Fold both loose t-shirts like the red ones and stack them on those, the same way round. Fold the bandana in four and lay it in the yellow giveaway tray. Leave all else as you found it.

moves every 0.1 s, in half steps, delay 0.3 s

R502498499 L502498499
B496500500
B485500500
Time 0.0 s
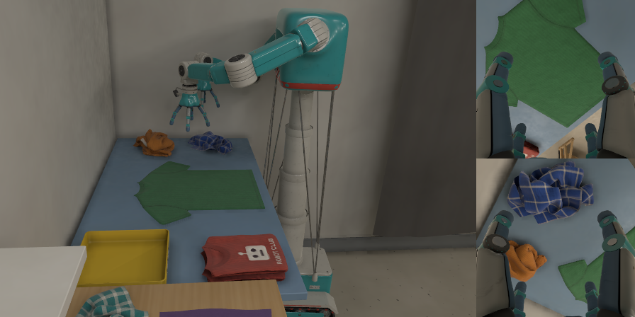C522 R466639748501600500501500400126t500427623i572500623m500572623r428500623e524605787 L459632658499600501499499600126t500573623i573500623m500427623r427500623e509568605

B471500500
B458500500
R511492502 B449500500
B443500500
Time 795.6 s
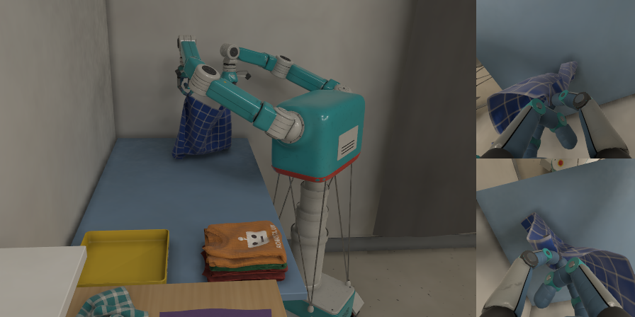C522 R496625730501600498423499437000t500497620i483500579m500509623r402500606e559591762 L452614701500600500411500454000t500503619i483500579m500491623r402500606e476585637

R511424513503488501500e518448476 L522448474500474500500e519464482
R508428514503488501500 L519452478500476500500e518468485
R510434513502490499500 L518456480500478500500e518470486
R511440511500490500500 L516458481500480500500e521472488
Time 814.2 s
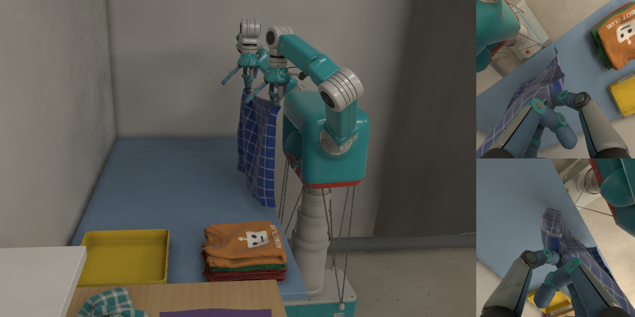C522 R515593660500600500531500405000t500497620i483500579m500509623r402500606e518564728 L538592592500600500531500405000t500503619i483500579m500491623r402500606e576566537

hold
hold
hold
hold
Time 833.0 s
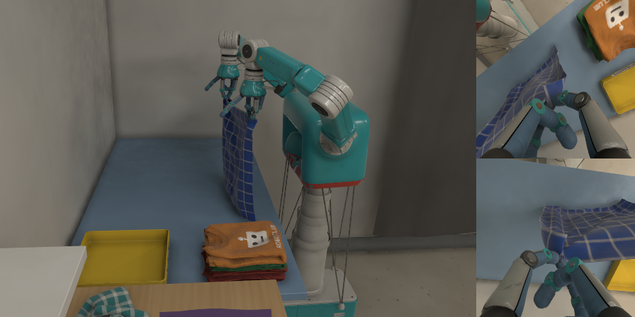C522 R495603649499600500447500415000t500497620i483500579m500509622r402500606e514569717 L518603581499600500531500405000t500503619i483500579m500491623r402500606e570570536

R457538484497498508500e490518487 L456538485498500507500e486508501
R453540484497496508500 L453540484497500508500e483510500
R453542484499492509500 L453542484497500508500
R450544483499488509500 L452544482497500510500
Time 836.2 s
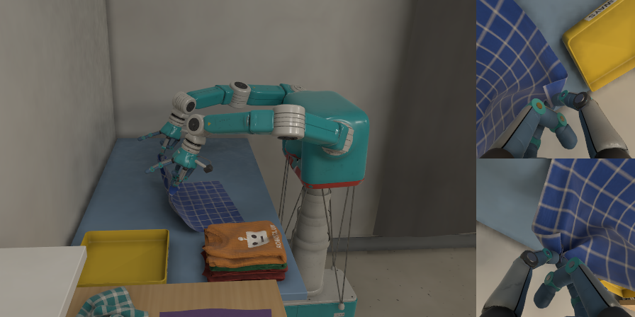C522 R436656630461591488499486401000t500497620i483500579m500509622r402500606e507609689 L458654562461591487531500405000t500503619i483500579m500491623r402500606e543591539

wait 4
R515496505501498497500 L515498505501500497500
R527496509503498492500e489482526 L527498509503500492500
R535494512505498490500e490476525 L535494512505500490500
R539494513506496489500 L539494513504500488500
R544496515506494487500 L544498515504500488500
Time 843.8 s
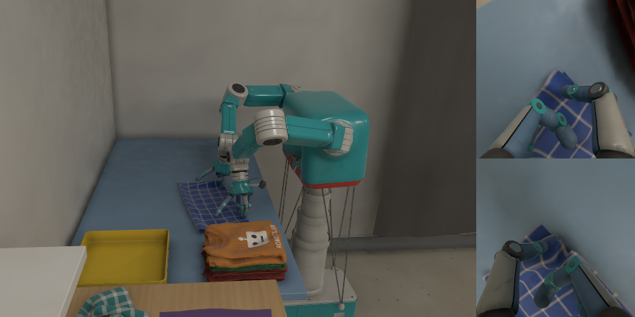C522 R492690648488591539525541412033t500477623i483500579m500523623r402500606e504612693 L516692580513591461528459413032t500522622i483500579m500477623r402500606e532598549

R502494499498500501500 L501494502
R504480494496500500500 L500480506505500502500
R505462490491500499500 L500462511508500503500
R504448488488502496500e498466516 L501446514512500504500
R503440490485502495500e496460523 L499436520515500505500
R498432494485500495500e495460530 L497430525517500506500
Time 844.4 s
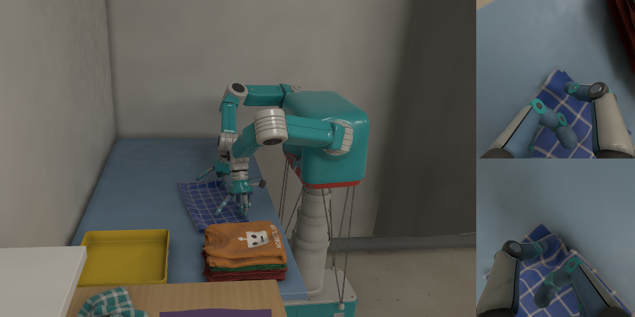C522 R493688647488592537525539411033t500477623i483500579m500523623r402500606e504610695 L516689581512592464529462412033t500523623i483500579m500477623r402500606e533596547

R491428499483498494500 L494426528517500506500
R481424501480498493500 L489422532517500506500
R472424505480500493500 L487422537519500505500
R462426506483498494500 L481424540519500505500e521470498
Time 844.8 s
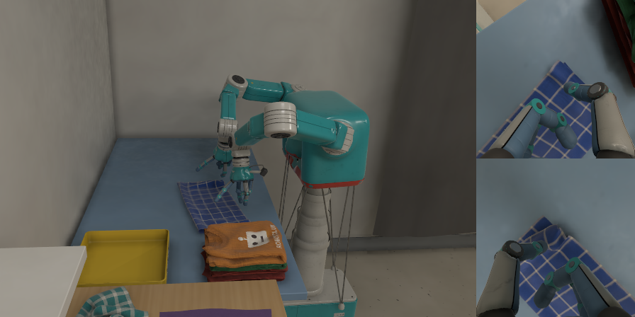C522 R492675645491596526526528408033t500477623i483500579m500523623r402500606e503601701 L515676586508596474530473408033t500523623i483500579m500477623r402500606e541589543

R454430509483498494500 L478428538517500506500e515472505
R449436513483498496500 L478434538517500506500e509480507
R448444516485498495500 L478442537515498505500
R456454515488496496500 L480452531512500504500
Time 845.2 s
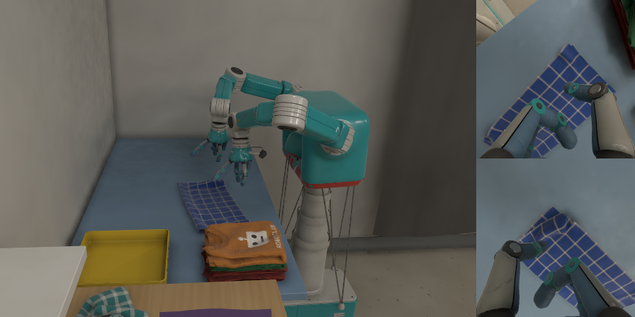C522 R485659645496599512528513405033t500477623i483500579m500523623r402500606e501596710 L511660594503599488530487406033t500523623i483500579m500477623r402500606e545582543

R465466514490498497500 L485464527510500503500
R478478509 L493478516
hold
R504498499500498500500
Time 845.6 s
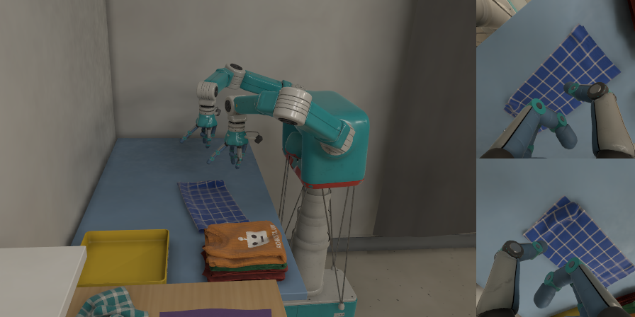C522 R475648648499600501531501405033t500477623i483500579m500523623r402500606e501595716 L506648602500600498531498405033t500523623i483500579m500477623r402500606e545580544

hold
hold
hold
B500500506
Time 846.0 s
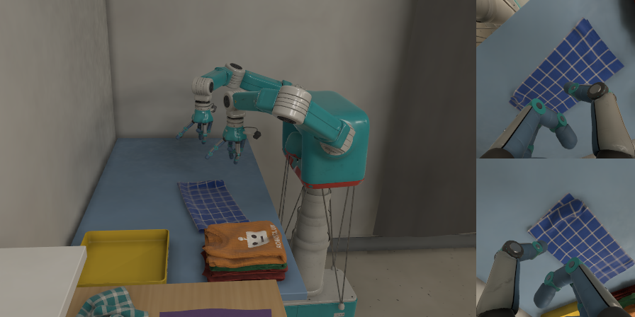C522 R473647649500600500531500405033t500477623i483500579m500523623r402500606e501595716 L506647603500600500531500405033t500523623i483500579m500477623r402500606e545580545

B500500517
B500500531
R503496497 B500501542
B500503552
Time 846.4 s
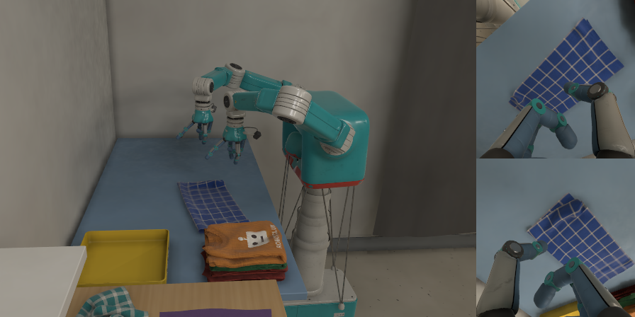C522 R473647649500600500531500405033t500477623i483500579m500523623r402500606e500595716 L506647603500600500531500405033t500523623i483500579m500477623r402500606e546580545

L499498498 B500504560
R500498500 L501498497 B500506567
B500509570
R502498499 B500511573
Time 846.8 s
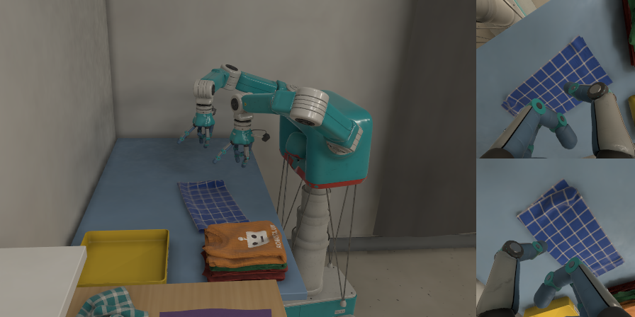C522 R475647636500600500542500409033t500477623i483500579m500523623r402500606e495595705 L513647594500600499542500409033t500523623i483500579m500477623r402500606e559580541

L500498500 B501514573
B502517573
B502519569
B503522562
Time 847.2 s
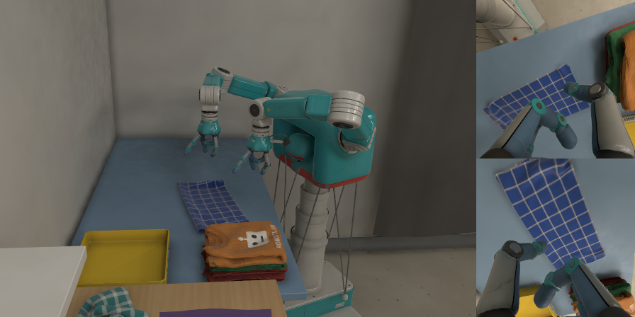C522 R484647610500600500563500422033t500477623i483500579m500523623r402500606e486595679 L531647579500600500563500422033t500523623i483500579m500477623r402500606e592580538

B503524557
R501498497 B504526544
B503528533
B503530521
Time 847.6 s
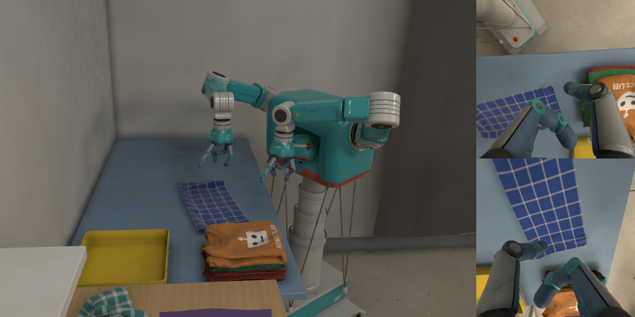C522 R495647592500600500576500435033t500477623i483500579m500523623r402500606e484595663 L547647570500600499576500435033t500523623i483500579m500477623r402500606e612580541

R497496503 L499498503 B502531513
hold
hold
R501498502
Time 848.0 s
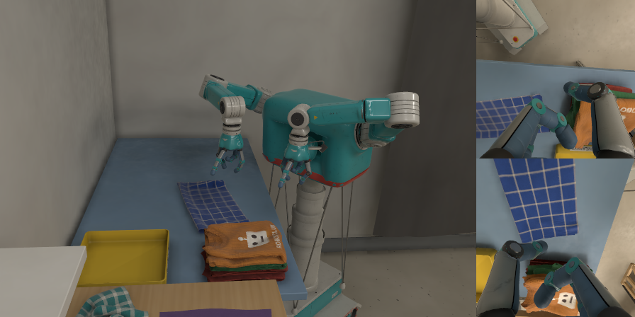C522 R503647580500600500584500445033t500477623i483500579m500523623r402500606e483595650 L557647565500600500584500445033t500523623i483500579m500477623r402500606e625580544

L500498500
hold
hold
hold
